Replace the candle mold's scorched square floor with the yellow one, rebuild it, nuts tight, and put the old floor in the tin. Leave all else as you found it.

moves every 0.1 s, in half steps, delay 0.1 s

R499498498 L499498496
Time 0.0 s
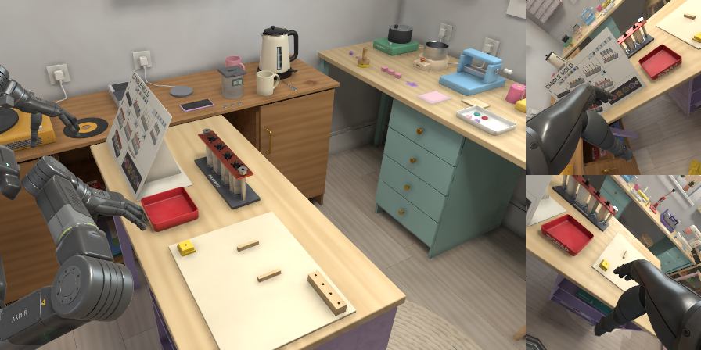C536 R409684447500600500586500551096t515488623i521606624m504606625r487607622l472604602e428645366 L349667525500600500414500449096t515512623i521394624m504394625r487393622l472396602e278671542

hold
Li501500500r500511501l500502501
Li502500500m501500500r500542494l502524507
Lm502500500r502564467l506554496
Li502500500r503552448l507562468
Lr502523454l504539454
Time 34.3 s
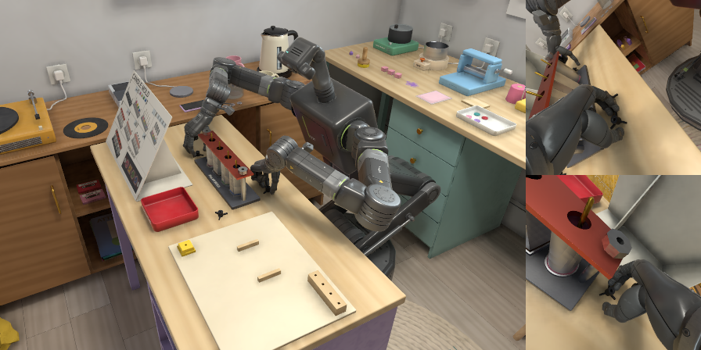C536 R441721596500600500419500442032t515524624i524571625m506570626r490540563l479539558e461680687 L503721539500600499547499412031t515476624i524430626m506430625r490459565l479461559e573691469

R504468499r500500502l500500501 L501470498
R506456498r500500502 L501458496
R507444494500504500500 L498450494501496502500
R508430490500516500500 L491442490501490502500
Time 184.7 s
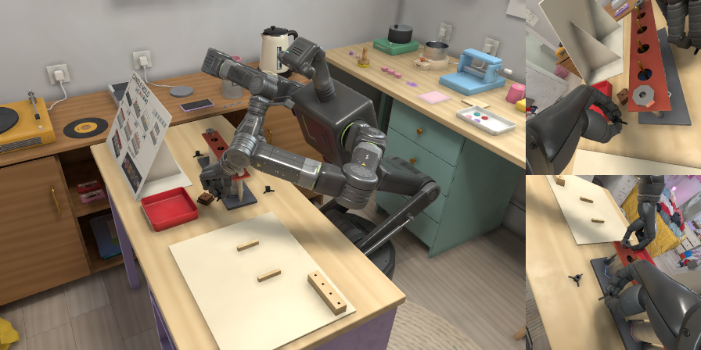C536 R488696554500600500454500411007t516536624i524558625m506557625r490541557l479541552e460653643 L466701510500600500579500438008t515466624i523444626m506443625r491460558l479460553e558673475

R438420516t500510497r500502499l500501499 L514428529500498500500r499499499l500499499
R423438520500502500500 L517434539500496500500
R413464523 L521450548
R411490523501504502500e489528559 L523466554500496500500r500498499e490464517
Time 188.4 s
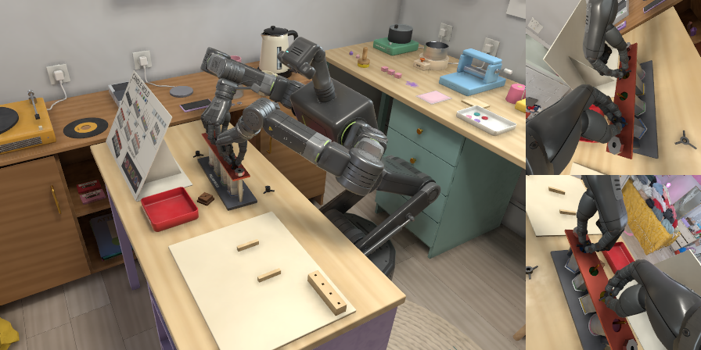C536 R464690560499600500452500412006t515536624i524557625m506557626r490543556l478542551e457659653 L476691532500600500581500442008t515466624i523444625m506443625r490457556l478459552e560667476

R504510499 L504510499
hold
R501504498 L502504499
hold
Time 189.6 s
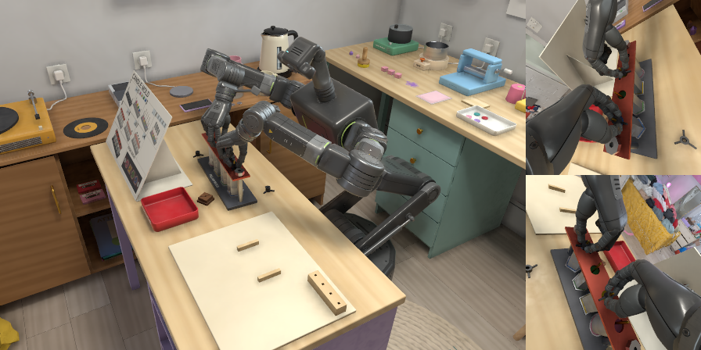C536 R464692560499600500452500412010t515533624i524558626m506559626r490543556l478542551e456660654 L476693532500600500581500442011t514468624i523443626m506441625r490457556l478459552e560668475

Rt500492500i500510500m500509500r500499504l500498503 Lt500508500i500489500m500491500r500502503l500501502
R504500499t500491500i500510500m500510500l500499503 Li500489500m500490500r500503504l500502505
Rt500493500r500498507l501498506 Lr500502506
Ri499503500l500499504 Lt501502500r500500504
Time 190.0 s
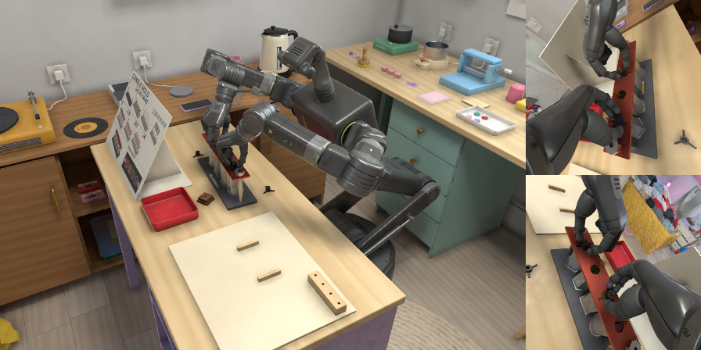C536 R464692560499600500452500412027t515526624i524568625m506568625r490542559l478541553e456660654 L476693532500600500581500442028t514475624i523432626m506432625r490459559l478461555e560668475

Rr500500503l500500503 Lr500500503l501500502
Rr500500502l500500502 Lr500500502l501500502
Rr500500502 Lr500500502
Rr500499503 Lr500500502l500500502
R502494499r500500502l501500501 L503498497r500500502
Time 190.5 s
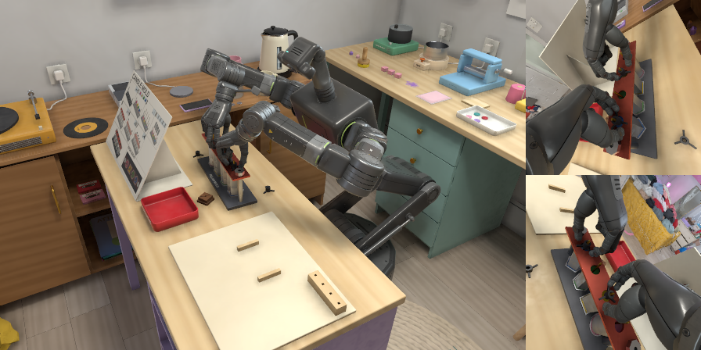C536 R464692560499600500452500412031t515524624i523570626m506570625r490541565l478540558e456660654 L476693532500600500581500442031t515476624i524430626m506430625r490459564l479461558e560668475

R502480499r500500501 L503492497
R502464499 L504482499
R499454504l500499501 L504474501
R490452517500504500500e509486533 L508468500e484474517
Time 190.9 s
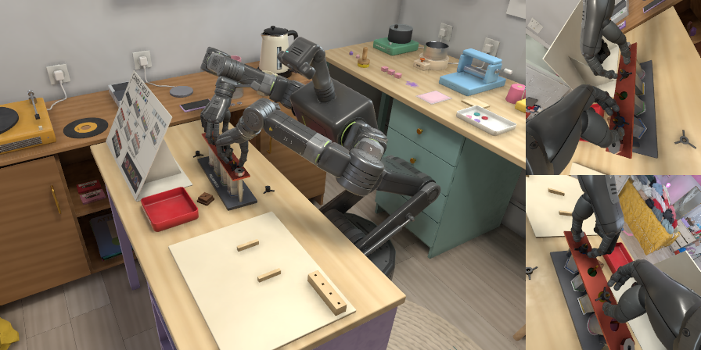C536 R463686561500600500452500412031t515524624i523570626m506570625r490541566l479540559e457658653 L477690532500600500581500442031t515476624i524430626m506430625r490460566l478461559e560667476

R480456534500514500500 L513462503500502500500e490468515
R467464554500522500500 L529466507500512500500
R453472572500528500500 L546476511500524500500
R445488583500532500500 L559500513500530500500
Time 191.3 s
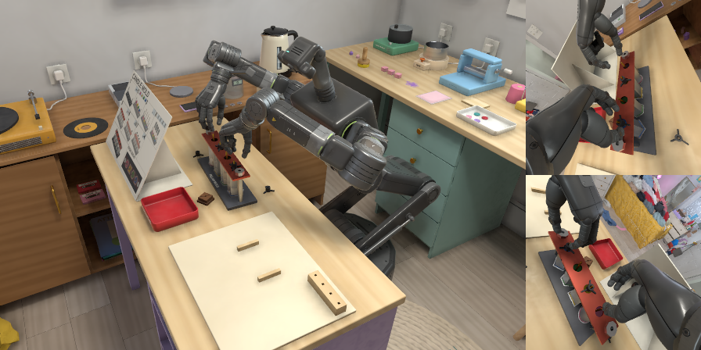C536 R456678572500600500440500420031t515524624i523570626m506570625r490541566l478539560e460655662 L482682533500600500576500435031t515476624i524430626m506430625r490460566l478461559e562664476

R446510585500534500500 L562530515500532500500
R453540574502530499500 L557556514500528500500
R463570557502520499500e509546580 L551570511500524500500
R473592540502514501500 L544578509499520498500
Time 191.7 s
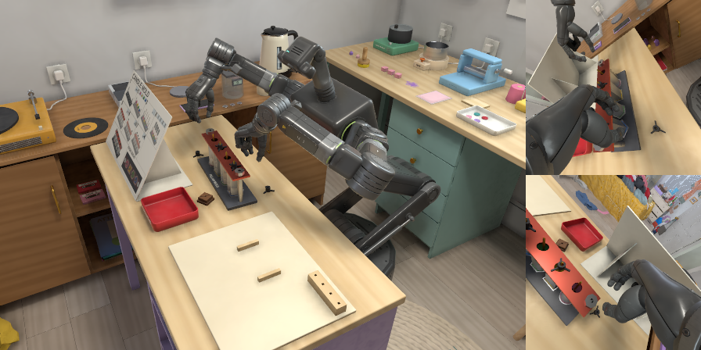C536 R446685588500600500425500434031t515524624i523570626m506570625r490541566l478539560e461661676 L493692536499600500561500421031t515476624i524430626m506430625r490460566l478461559e568671472

R480600532501512502500 L539580508499518498500e504526493
R484602527500510500500 L533578508502516499500e501524496
R486600524500508500500 L531572506502514499500e499524496
R491580519500506500500 L526558504500512500500e497518497
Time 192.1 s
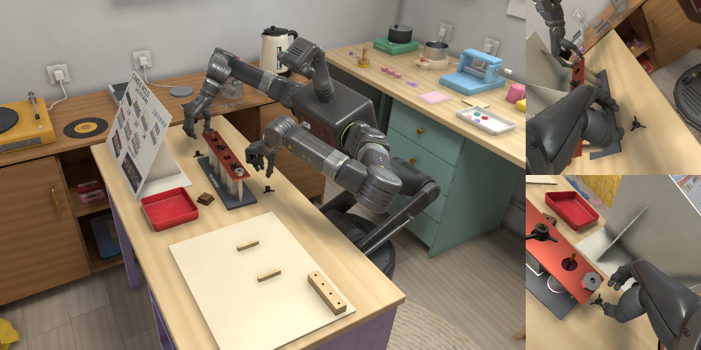C536 R442706594500600500420500440031t515524624i523570626m506570625r490541566l478539560e461671684 L500708538500600500551500414031t515476624i524430626m506430625r490460566l478461559e573678470

R495556514500506500500 L519542503500508500500e488508501
R496530507 L513526501500506500500
R501512502
hold
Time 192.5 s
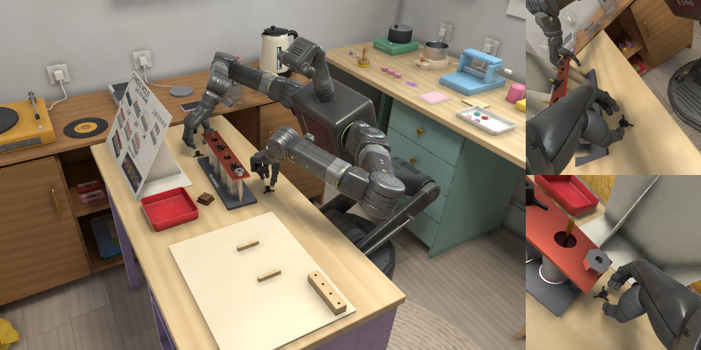C536 R440714596500600500418500442031t515524624i523570626m506570625r490541566l478539560e462675687 L503714539500600500547500412031t515476624i524430626m506430625r490460566l478461559e575681469

hold
hold
R499504496500506500500 L502508499500506500500
R496510493500512500500 L501514498500512500500
R496520491500520500500 L499522496500518500500
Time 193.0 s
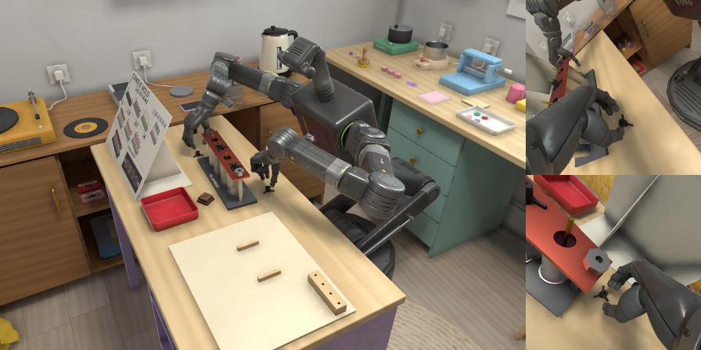C536 R440714596500600500418500443031t515524624i523570626m506570625r490541566l478539560e461675687 L503714539500600500546500411031t515476624i524430626m506430625r490460566l478461559e574681469

R496524491500522500500 L497528497500522500500
R498526492500516500500 L499528498500516500500
R501522498t500503500i500497500m500497500 L502524499t500497500i500504500m500503500
R504516499t500505500i500495500m500495500 L504516499t500495500i500506500m500505500
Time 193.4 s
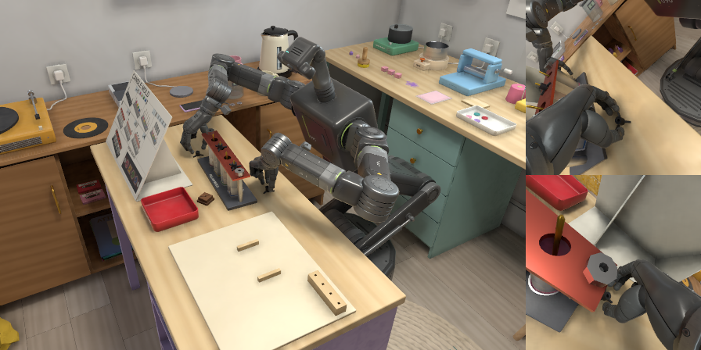C536 R439718595500600500411500455031t515524624i523570626m506570625r490541566l478539560e459675683 L502719539500600500534499406031t515476624i524430626m506430625r490460566l478461559e571684469

R502510499i500494500 L504510499t500495500i500506500m500505500
Rt500504500i500494500m500495500 Lt500495500i500506500m500505500
Rt500504500i500494500m500495500 Lt500496500i500506500m500505500
Rt500504500i500494500m500495500 Lt500496500i500506500m500505500
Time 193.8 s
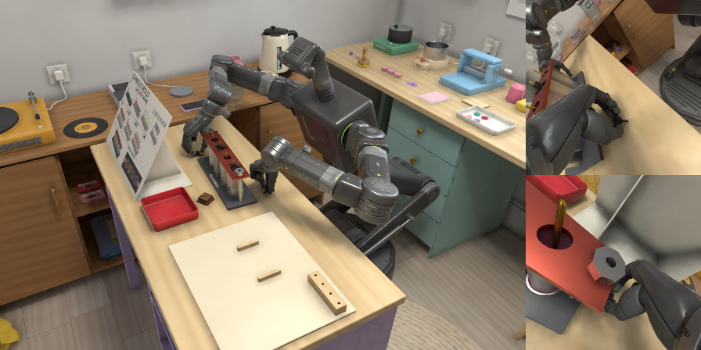C536 R439721595500600500411500455019t515529624i523563626m506564625r490541566l478539560e459676683 L502721539500600499534499406019t515470624i524438626m506436625r490460566l478461559e572685469

Rt500504500i500494500m500495500 Lt500496500i500505500m500505500
Rt500499500m500495500 Lt500496500m500505500
Rt500501500i500498500m501500500 Lt500495500m500504500
Rt501506499i500498499m500499499r500500499l500500499 Lt500497499i500503499m500501499
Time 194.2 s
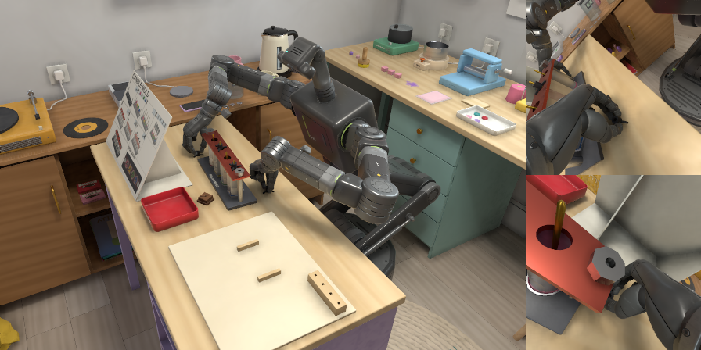C536 R439721595500600500411500455012t515532625i524557626m506559625r490541566l478539560e459676683 L502721539500600499534499406010t515467625i524443626m506441626r490460566l478461559e572685469

Rt501512497i499497498m500498498r500500497l501500497 Lt500493497i499505498m500502498r500500499l501500499
Rt501512496i499495498m500496498 Lt501489496i499507497m500504497r500500497l501500497
Rt501504498i499497499m500499499r500500499l501500500
Rt500497501i500499501m500501501r500500502l500500502 Lt501494498i499504499m500503499r500500497
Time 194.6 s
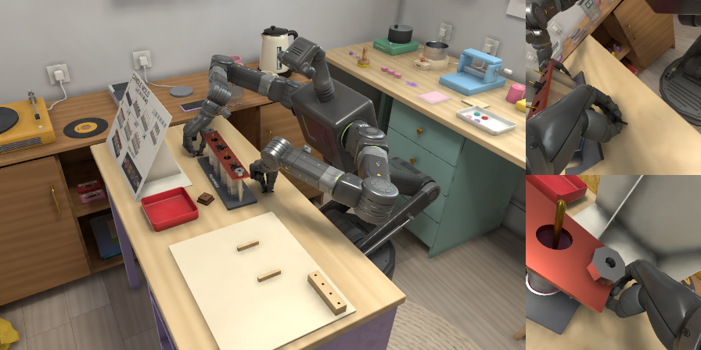C536 R439721595500600500411500455008t515535624i524557625m506558624r490541563l479539557e459676683 L502721539500600499534499406007t515465624i524444625m506442625r490460564l479461558e572685469

Rt500496501i500501500m500502501 Lm500502499r500500497l501500497
Rt500496501i500502500m500503501 Lt502494498
Rt500496500i500503500m500503500 Lr500500497
Rt500496500i500504500m500504500 Lr500500497l500499498
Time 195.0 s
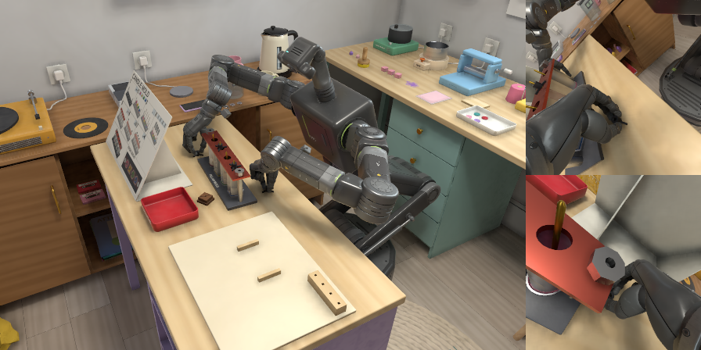C536 R439721595500600500411500455014t515531625i524558626m506560625r490541566l479539559e459676683 L502721539500600499534499406008t515466624i524444626m506442625r490460560l479461554e572685469

Rt500496500i500510500m500505500
Rt500498500i500510499
Ri500506500m500503500 Lr499499499l500499499
Ri500501500
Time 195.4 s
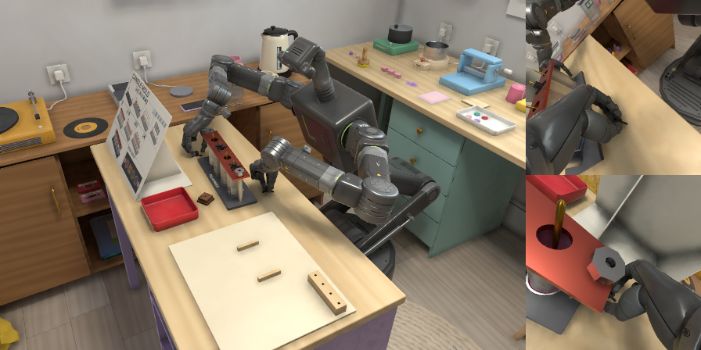C536 R439721595500600500411500455025t515527625i524568625m506565625r490541566l479539559e459676683 L502721539500600499534499406008t515466624i524444626m506442624r491460558l479460553e572685469

Ri500498500
Rt500501500 Li499505498r500499499l500499499
hold
hold
R499502498
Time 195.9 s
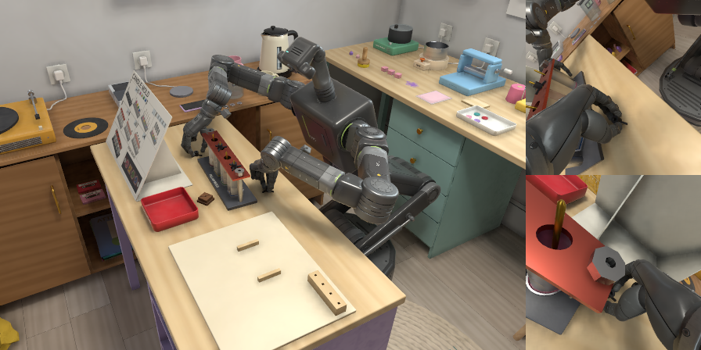C536 R439721595500600500411500455024t515527625i524567625m506566625r490541566l479539559e459676683 L502721539500600499534499406008t515466624i524444625m506442624r490458557l478458551e572685469

R497502497t500503500i500498500m500497500
R497502497t500505500i500496500m500495500
Rt500505500i500496500
Rt500505500i500496500m500495500
